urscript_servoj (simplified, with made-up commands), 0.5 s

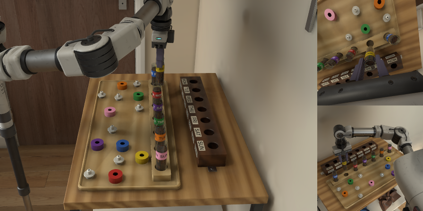R joints 10 102 -80 91 -78 99 -105, 670 319 162, 0 0 -100, -13 99 0, 29. Torso joints 602. Base. Camera 939 -804 696, -20 83 -53, 97 25 2
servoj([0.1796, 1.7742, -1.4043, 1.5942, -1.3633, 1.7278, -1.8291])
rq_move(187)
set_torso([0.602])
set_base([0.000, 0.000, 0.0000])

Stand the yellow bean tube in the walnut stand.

servoj([0.0898, 1.7550, -1.4663, 1.1882, -1.4385, 1.7343, -2.1667])
rq_move(201)
set_base([0.000, 0.000, 0.0001])
